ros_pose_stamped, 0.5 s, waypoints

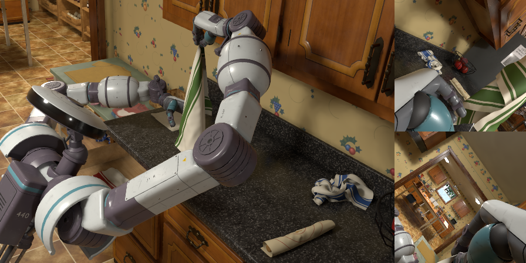R 631 -4 1493, 27 63 -73, -23 78 58, 0, tips 19 51 153, 30 63 155, 6 63 153. L 664 139 1110, -63 -73 -25, -76 65 1, 27, tips 21 -35 153, 30 -82 155, 6 -82 155. Base. Camera -305 -1171 1957, 55 68 -47, 79 -60 6
right_pose: {position: {x: 0.6315, y: -0.0037, z: 1.4927}, orientation: {x: -0.066, y: 0.927, z: 0.326, w: 0.171}}
right_gripper: {position: 0.0000}
right_thumb: {thumb_x: 0.0190, thumb_y: 0.0506, thumb_z: 0.1533}
right_index: {index_x: 0.0301, index_y: 0.0631, index_z: 0.1550}
right_middle: {middle_x: 0.0063, middle_y: 0.0631, middle_z: 0.1532}
left_pose: {position: {x: 0.6640, y: 0.1393, z: 1.1101}, orientation: {x: 0.331, y: -0.719, z: 0.252, w: 0.557}}
left_gripper: {position: 0.0268}
left_thumb: {thumb_x: 0.0214, thumb_y: -0.0346, thumb_z: 0.1532}
left_index: {index_x: 0.0301, index_y: -0.0816, index_z: 0.1547}
left_middle: {middle_x: 0.0059, middle_y: -0.0819, middle_z: 0.1545}
base: {forward: 0.0000, left: 0.0000, turn_left: 0.000}

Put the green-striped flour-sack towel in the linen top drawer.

right_pose: {position: {x: 0.6298, y: -0.0034, z: 1.4939}, orientation: {x: -0.105, y: 0.925, z: 0.328, w: 0.162}}
right_thumb: {thumb_x: 0.0256, thumb_y: 0.0845, thumb_z: 0.1379}
right_index: {index_x: 0.0284, index_y: 0.0401, index_z: 0.1441}
right_middle: {middle_x: 0.0069, middle_y: 0.0540, middle_z: 0.1486}
left_pose: {position: {x: 0.6710, y: 0.1325, z: 1.1123}, orientation: {x: 0.303, y: -0.729, z: 0.235, w: 0.567}}
left_gripper: {position: 0.0270}
left_thumb: {thumb_x: 0.0217, thumb_y: -0.0341, thumb_z: 0.1534}
left_index: {index_x: 0.0299, index_y: -0.0818, index_z: 0.1545}
left_middle: {middle_x: 0.0058, middle_y: -0.0818, middle_z: 0.1545}
base: {forward: 0.0000, left: 0.0002, turn_left: 0.000}
